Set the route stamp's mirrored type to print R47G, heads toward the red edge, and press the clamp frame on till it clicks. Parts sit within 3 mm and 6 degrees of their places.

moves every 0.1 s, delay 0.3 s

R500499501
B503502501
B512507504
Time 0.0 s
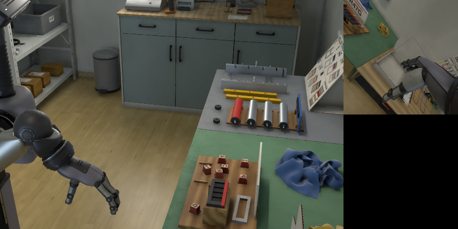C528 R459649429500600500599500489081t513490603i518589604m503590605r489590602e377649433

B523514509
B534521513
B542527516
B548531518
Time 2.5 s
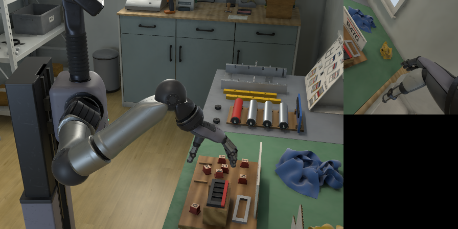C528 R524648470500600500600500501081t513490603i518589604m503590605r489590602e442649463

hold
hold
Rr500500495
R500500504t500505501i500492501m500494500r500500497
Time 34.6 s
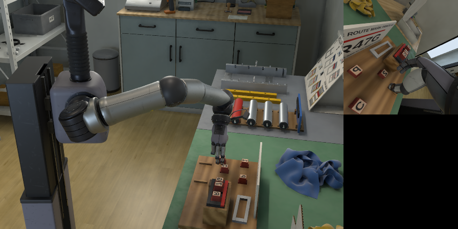C528 R543710568501600499484499401039t513513604i520565605m506566605r492534555e499636542

R505512536500451500500
R504513535500452500500
R504513533500454500500
R504513531500457500500
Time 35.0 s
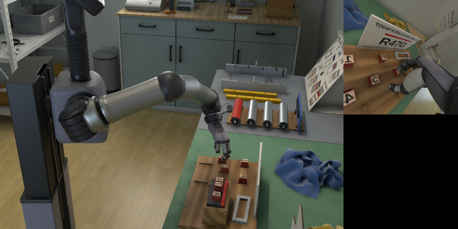C528 R545714580500600500540500408039t513513604i520565605m506566605r492534555e498634546

R504513529500460500500
R503512525500466500500
R502511520501473500500
R501510514501481500500
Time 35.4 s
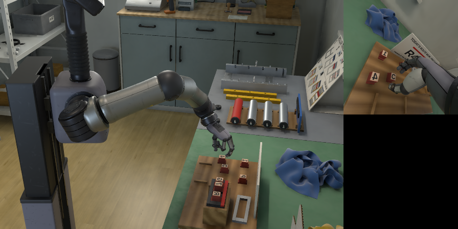C528 R546718592500600500583500444039t513513604i520565605m506566605r492534555e498634547

R500509509501487500500
R500506505500492500500
hold
hold
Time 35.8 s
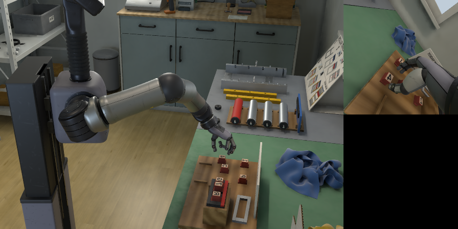C528 R547723599499600500597500476039t513513604i520565605m506566605r492534555e498636547

hold
hold
hold
hold
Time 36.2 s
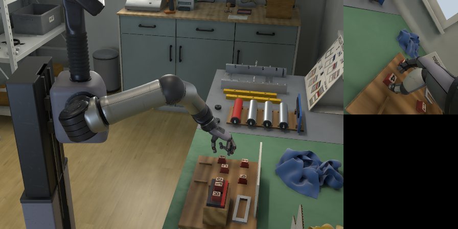C528 R548724600499600500598501483039t513513604i520565605m506566605r492534555e499637547

hold
R500499499
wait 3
R500503500
R500507499501501499500t500503500i499498500m500497500
R500511499t500505500
R499512500t500503500i500497500m500497500
R499511500500500500500t500502500i500499500
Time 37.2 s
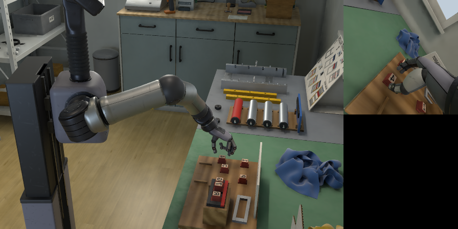C528 R548725600500600500598500482039t513513604i520565605m506566605r492534555e499637547

R499509501t500506499i500497500m499497499r500500498
R500506500t499504500i500496500m500495500r500500501
Rt499504500m500495500r500500501
Rt500503500i500496500m500496500r500500501
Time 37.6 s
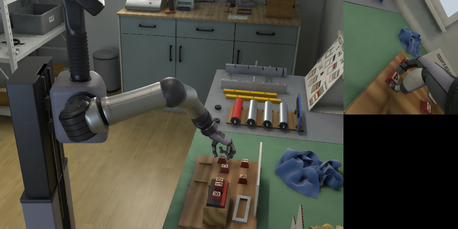C528 R548729600500600500598500482033t513517604i520562605m506562605r492534555e499640548

R499499500t500503500i500496500m500496500
Rt500503500i500496500
Ri499500500m500499500
Rt501507498i500499499m500498498r500500498
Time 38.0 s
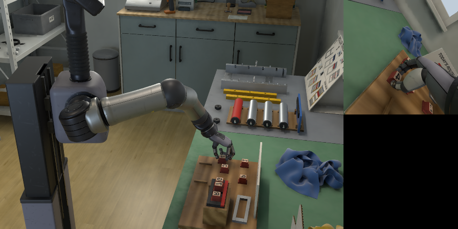C528 R548730600500600500598500482023t513522604i520558605m505557605r492534556e499641548

Rt501508498m500497498
R499497500t501509498i500496499m500495498r500500497
R499494500t500507498
R499488498r500500498
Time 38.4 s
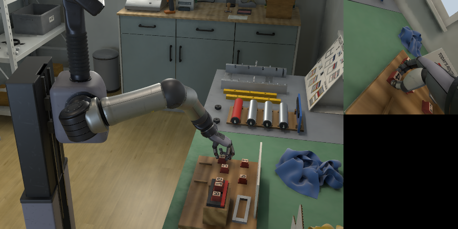C528 R548730600500600500598500482021t513523604i520557605m506556605r492534555e499641548

R499482494m499495499r500500498
R497474484499500501500r500500498
R495468472
R493465457498500502500r500500498
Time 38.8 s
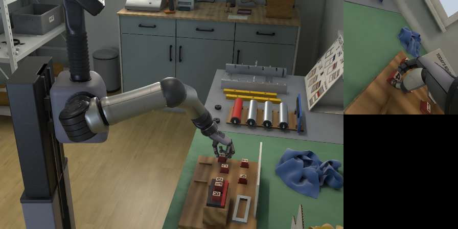C528 R548727599500600500598500482020t513523604i520556605m506556605r492534552e499638547

R491464446498501502500
R490465438497501503500
R489467434497501503500r500501498
R489471431497501504500
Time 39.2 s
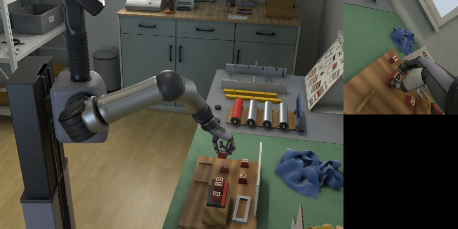C528 R546716586498600499598501482020t513523604i520556605m505556605r492534549e497628535

R488474429497501504500
R488478428497501504500
R488481428496501504500r500501499
R489487433
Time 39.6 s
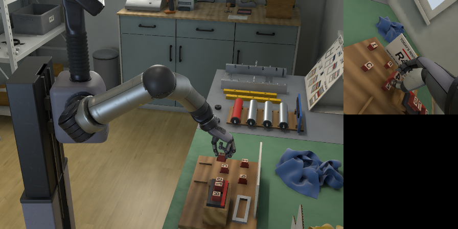C528 R543706566495600496598504481020t513523604i520556605m505556605r492535548e491620520

R490493440497501503500
R492500450
R494507460498501502500
R496511474498500502500
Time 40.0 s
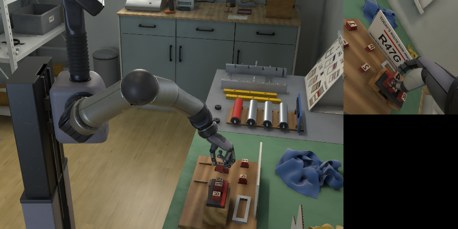C528 R539700539491599493598507479020t513523604i520556605m505556605r492536547e477615498

R497512486
R498509495
R499504499
hold
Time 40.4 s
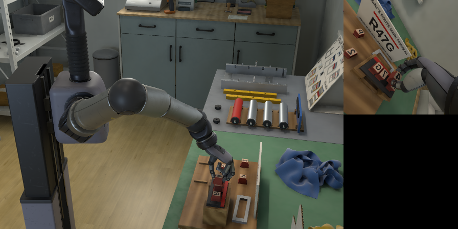C528 R537703528489599491597509479020t513523604i520556605m505556605r492536547e473617491

hold
R499500501499498499500
R499502502499496499500
R499506502
R499511501
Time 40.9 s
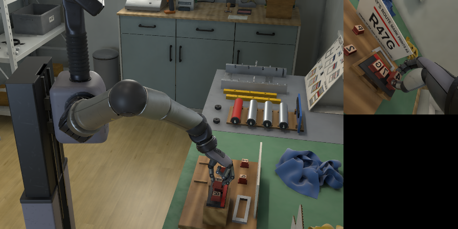C528 R537705527489599491597509479020t513523604i520556605m505556605r492536547e474618491

R499514500
R498514500
R498512500
R499508501
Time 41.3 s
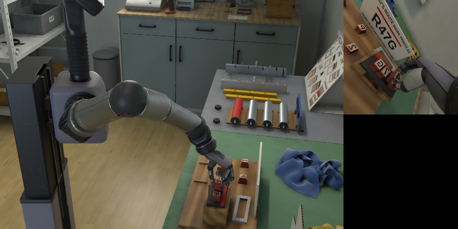C528 R537707527490599489598508482020t513523604i520556605m505556605r492536547e474618491

R501504502
R503501503500500499500t499508499r500501500
R502500502502500497500
R499501501505500494500
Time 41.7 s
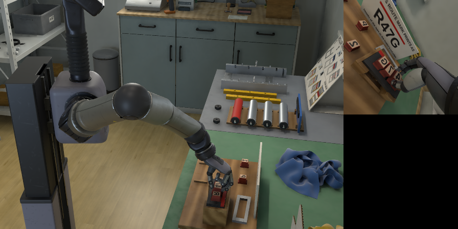C528 R536711527490599489598508482020t513523604i520556605m505556605r492536547e476620491

R497501499507500492500
R496501498507500491500
R497502498505500494500
R497503499
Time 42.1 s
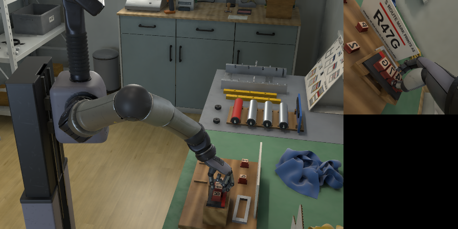C528 R537712527493599492598506482020t512523605i520556605m505556605r492536547e476621490

hold
hold
hold
Rt500506498i500498500m500497499
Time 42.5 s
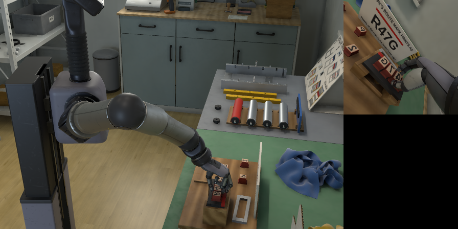C528 R536713527501600498598499483020t512523605i520556605m505556605r492537547e473624485

R500499501t500502500i500499500m500499500
Rt500499500i500501500m500501500
Rt500497500i500502500m500502500
Rt500497500i500503500m500503500
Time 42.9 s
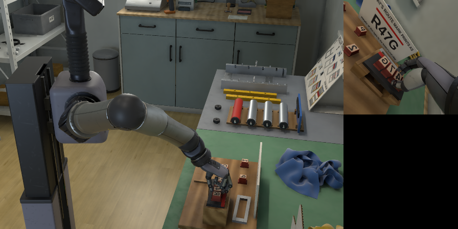C528 R536713526501600498598499483020t512523605i520556605m505556605r492537547e473624485

R499498501t500496500i500504500m500504500
R499496501t500494500i500504500m500505500r500499504
R500493501t500496500i500502500m500503500r500497505
R501489499t501489500i500509500m500510500r500498506
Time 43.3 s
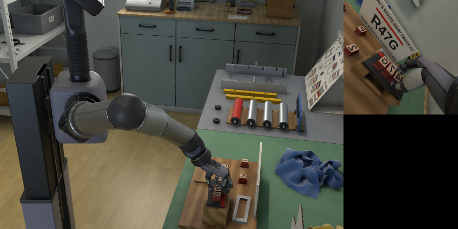C528 R536713526501600498598499483026t512521605i520559605m505559605r492537547e473624485

R503484497t501483500i500517500m500517500r500499505
R509482489t501481500i500519500m500518500r500500504e490497494
R516484482e490499493
R523490477502501499500
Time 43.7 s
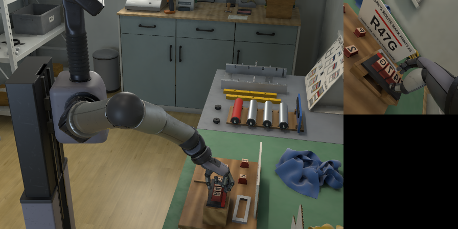C528 R537710526501600498598499483041t512513605i520566605m505566606r492534552e472623485

R527496476503501499500
R530503477504502499500m500501500
R531509480504502500500
R529517485504502500500
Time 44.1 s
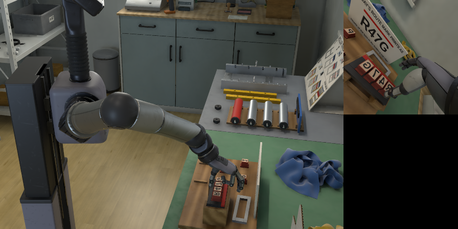C528 R542706520501600500598499482073t513496605i520582605m505581606r492534555e469622483

R526523489504502499500
R520530495503501499500
R514534499
R507535504
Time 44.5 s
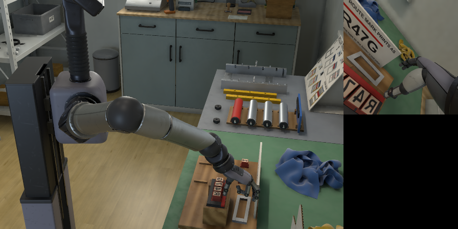C528 R554711513501600505598500480073t513496605i520582605m505582606r492534555e474627484

R503532507
R500525507
R498518505
R498509504
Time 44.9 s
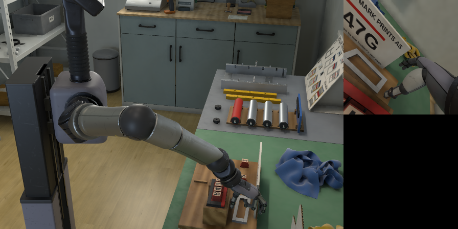C528 R558721513501600507598500479073t513496605i520582605m505582606r492534555e479632486

hold
hold
hold
R498504503t500502500i500499500m500499500
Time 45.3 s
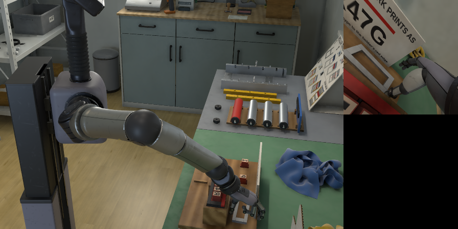C528 R558727515502600507598500479073t513496605i520582605m505582606r492534555e483636487

R497508505t500505501i500497501m500498500
R497511505t500502500i500499500m500499500
R498510505500500500500t500505501i500496501m500497500
R498509503t499499499i500500499m500500499
R499507502t500504500i500498500m500497500
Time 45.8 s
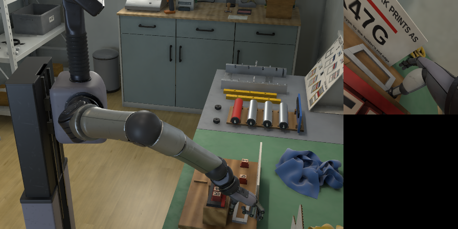C528 R557729515502600507598500479071t513498605i520581605m505581606r492534555e483637487

R499505501t500499499
R499503501t500502500m500497500
R498501501t500508500i500495500m500494499r500500498
Rt500504500i500496500m500495500r500500501
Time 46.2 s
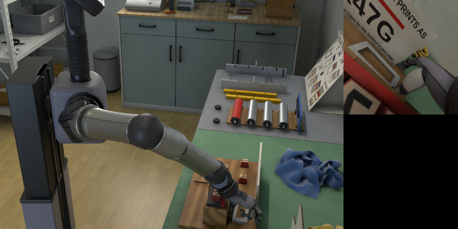C528 R557732516502600507598500479065t513501605i520579605m505579605r492534555e484640488

R497499501r500500501
R497499502r500500501
Rt500507500i500497500m500496500r500500499
R498499501t500515499i499493500m500492499r500500497
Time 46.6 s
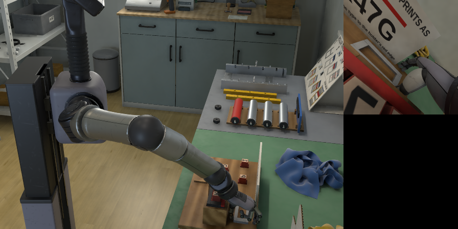C528 R556733516502600507598500479055t513506605i520574606m505573605r492534555e484640488

Rt501520497i499490499m500489498
Ri499491499m500491498r500500498
Rt501515497i500491499m500489498r500500498
Rr500500498
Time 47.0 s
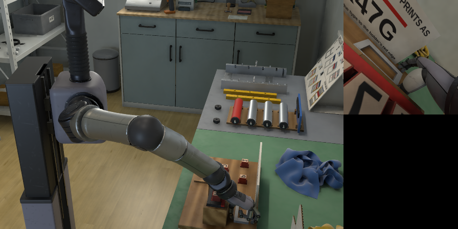C528 R556733517502600507598500479044t513513605i519570606m505569605r492534554e484640487

R499497501t500518497i500489499m500487498r500500498
R499494501t500519496r500500498
R499489500r500500498e495495496
R499482499t500517497i499493499m500490498r500500498e493491496
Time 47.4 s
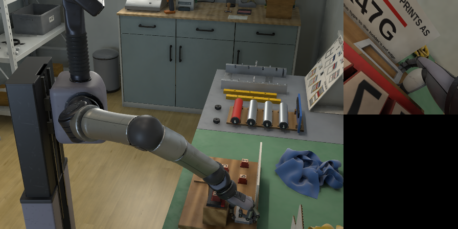C528 R556733516502600507598500479041t513514604i520568605m505567605r492534551e484640487

R499473497t500514497i499494499m500491498r500501498e490485495
R498466496t500512498i500495499m500492498e486479495
R497461496t500510499i500496500m500493499e484477495
R495459497r500501499e482477495
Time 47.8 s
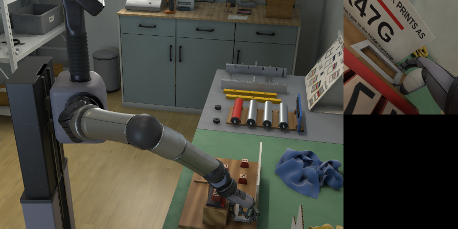C528 R556729516502600507598500479041t513513604i520567605m505567605r492534549e482637486

R493460498t501513498
R491464499t501514498
R492471501
R493479501t501512498
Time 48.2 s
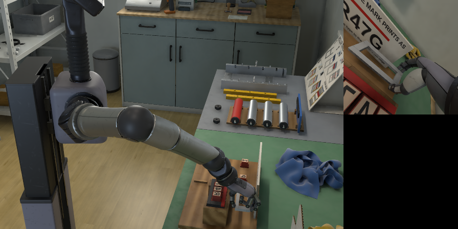C528 R555718515502600507598500479042t513512604i520567605m506566605r492535548e478631485

R495488501
R498494501t501511498
hold
Rt501512498
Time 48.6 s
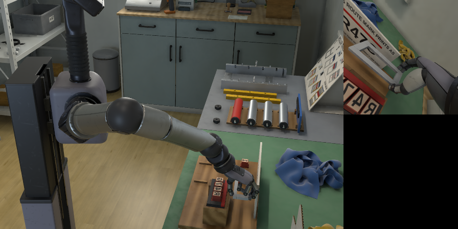C528 R552708514502600507598500479041t513513604i520567606m506567605r492536547e472626483

hold
R499499501
R496498502500500501500
R491497502
R483496504501501504500
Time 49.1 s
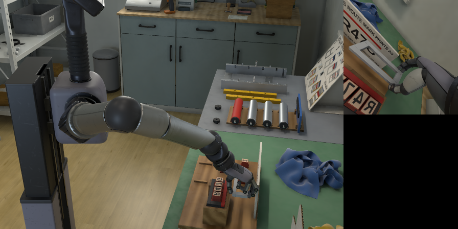C528 R552706514502600507598500479041t514513604i520567606m506567605r492536547e471625483

R475496505502501507500
R470496506502501510500
R469498506502501511500
R473499506502500509500
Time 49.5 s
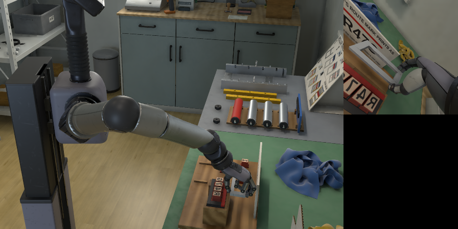C528 R549706515500600507598502479041t514513604i520567606m506567605r492536547e470624482

R479501504
R486501503500500503500
R493501502
hold
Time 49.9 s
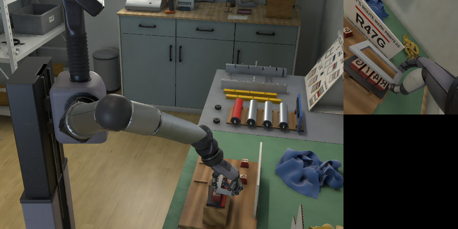C528 R538705517488599510597514478041t514513604i520567606m506567605r492536547e465623480

hold
hold
hold
R500502501501499500500
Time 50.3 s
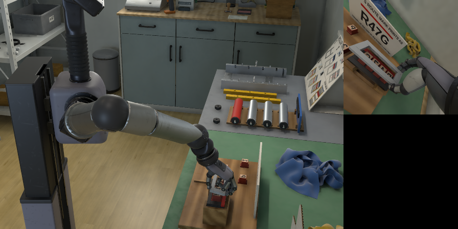C528 R536705517486599510596516478041t514513604i520567606m506567605r492536547e464622480

R500505501
R500507500
R499507500
R499505499
R499502497
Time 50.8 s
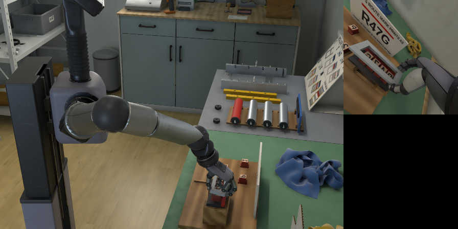C528 R536707517486598511596516479041t514513604i520567606m506567605r492536547e465623480

R499503497503500499500
R499504498505500498500
R497504500505500498500
R495502502502500498500
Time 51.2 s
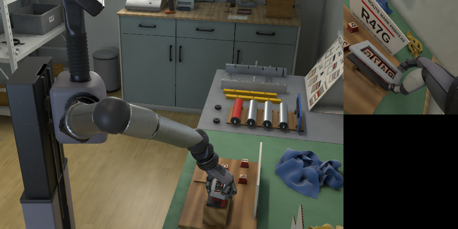C528 R536709516486598511596516479041t514513604i520567606m506567605r492536547e464624479

R493502503499500491500e490510489
R493503503497500483500e485518483
R496506502497500484500e489520485
R499509502
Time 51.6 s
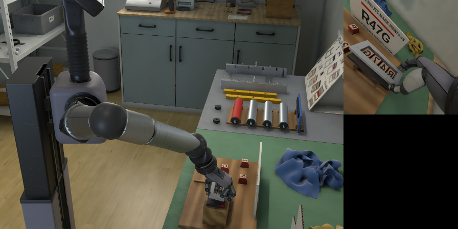C528 R535710516489598515597514480041t514513604i520567606m506567605r492536547e463626477

R501510502
R501508502t499512499m499492498
hold
hold
